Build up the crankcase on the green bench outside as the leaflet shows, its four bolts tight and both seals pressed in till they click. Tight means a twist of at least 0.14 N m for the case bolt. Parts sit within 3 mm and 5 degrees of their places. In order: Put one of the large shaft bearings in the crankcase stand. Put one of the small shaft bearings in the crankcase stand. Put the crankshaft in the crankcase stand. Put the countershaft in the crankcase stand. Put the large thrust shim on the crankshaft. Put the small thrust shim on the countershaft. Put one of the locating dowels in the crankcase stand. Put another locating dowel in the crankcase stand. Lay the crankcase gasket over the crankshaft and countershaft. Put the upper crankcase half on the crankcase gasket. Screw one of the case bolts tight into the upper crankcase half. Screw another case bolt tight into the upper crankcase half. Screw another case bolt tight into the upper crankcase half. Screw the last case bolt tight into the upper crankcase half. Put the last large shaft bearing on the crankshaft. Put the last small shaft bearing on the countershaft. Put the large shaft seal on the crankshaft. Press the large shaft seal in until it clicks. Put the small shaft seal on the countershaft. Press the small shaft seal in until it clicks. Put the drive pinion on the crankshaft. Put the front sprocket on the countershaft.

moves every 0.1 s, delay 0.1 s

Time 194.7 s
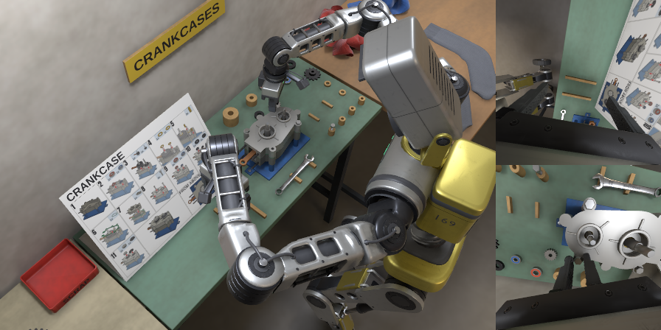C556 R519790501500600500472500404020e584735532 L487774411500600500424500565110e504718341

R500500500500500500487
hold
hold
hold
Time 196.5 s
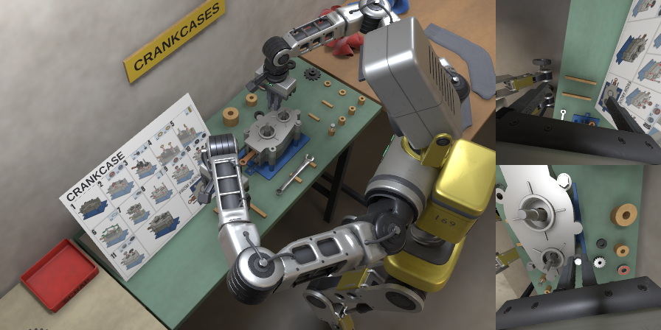C556 R519790501500600500427500569012e584732532 L487774411500600500424500565110e504718341

R500499500500553500500
R500499500500553500500e499496499
R500499500500554500500
R500499500500554500500e500494499
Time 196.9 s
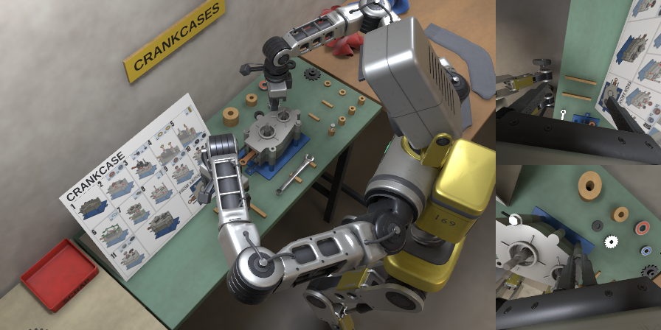C556 R519790501500600500499500600012e584732532 L487774411500600500424500565110e504718341

R500499500500553500500
R500499500500553500500
R500499500500553500500
R500499500500553500500e500494499
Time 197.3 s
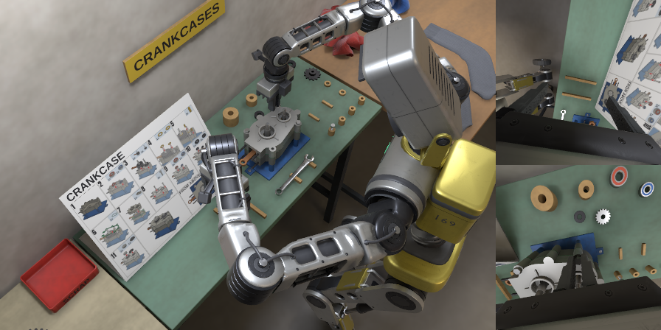C556 R519790501500600500571500570012e584730532 L487774411500600500424500565110e504718341

R500499500500554500500
R500499500500554500500
R500499500500553500500
R500499500500553500500e500495499
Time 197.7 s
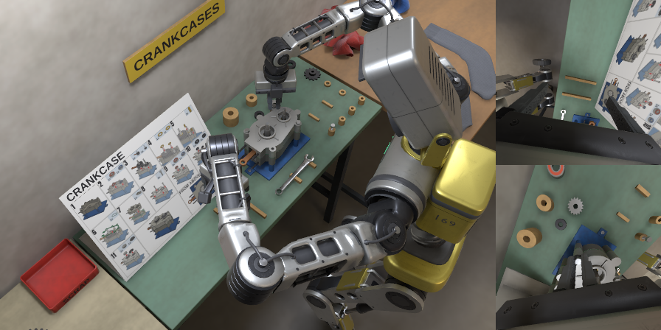C556 R519790501500600500600500497012e584729531 L487774411500600500424500565110e504718341

R500499500500553500500
R500499500500550500510
R500499500500531500508e500495499
R500499500500511500500
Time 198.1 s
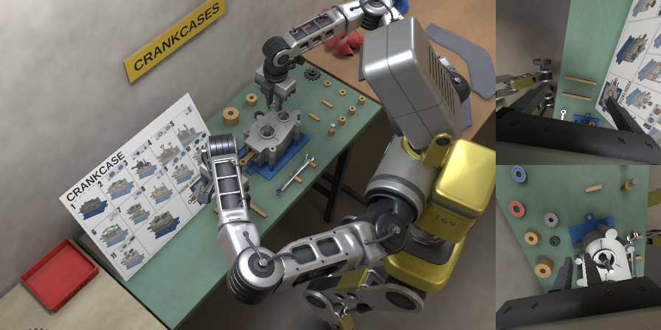C556 R519790501500600500572500430022e584727531 L487774411500600500424500565110e504718341

hold
R500501500500496500500
R500501500500477500500
R500500500500458500500
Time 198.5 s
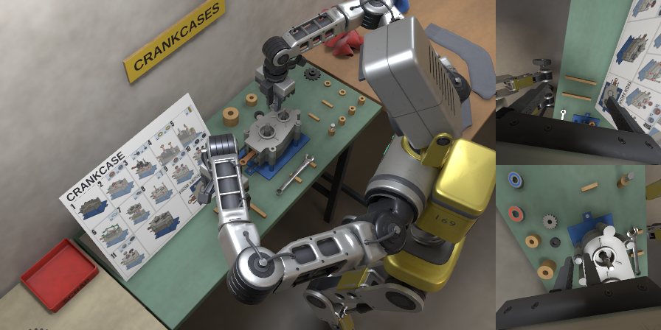C556 R519790501500600500574500432020e584726531 L487774411500600500424500565110e504718341

R500500500500449500500
R500500500500447500500e499503500
R500500500500446500500
R500500500500446500500
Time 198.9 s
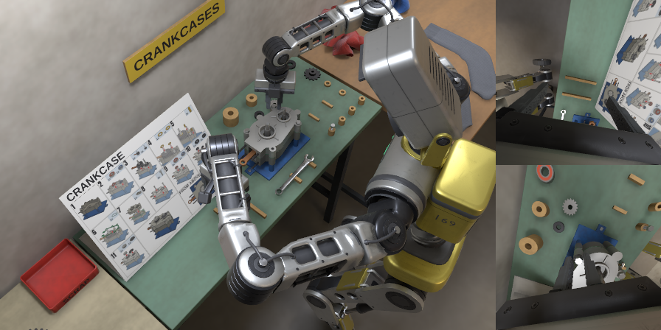C556 R519790501500600500600500502020e584728531 L487774411500600500424500565110e504718341

R501500500500447500500e499502500
R500500500500447500500
R500500500500447500500
R500500500500447500500e500501500
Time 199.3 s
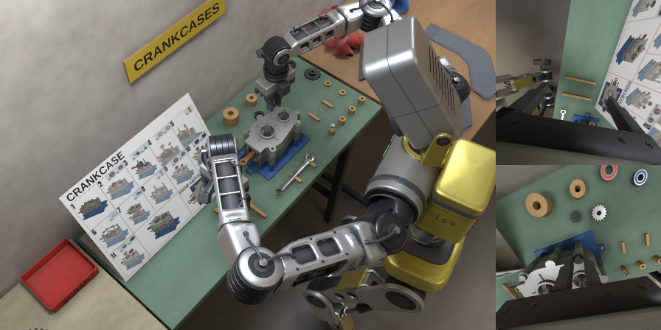C556 R519790501500600500568500573020e584730532 L487774411500600500424500565110e504718341

R500500500500446500500
R500500500500446500500
R500501500500447500500
R500500500500447500500e500500500
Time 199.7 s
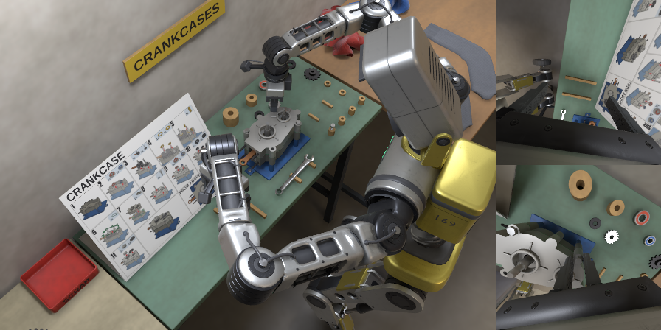C556 R519790501500600500494500600020e584731532 L487774411500600500424500565110e504718341

R500500500500447500500
R500500500500447500500
R500500500500447500500
R500500500500447500500e500501500
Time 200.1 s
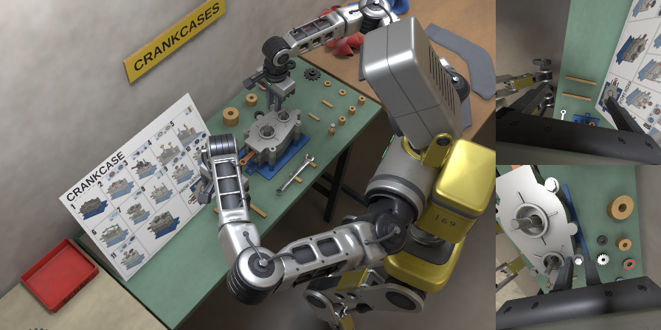C556 R519790501500600499424501565020e584732532 L487774411500600500424500565110e504718341

R500500500501446500500
R500500500501446501500
R500500500500447500500
R500500500500447500500e500500500
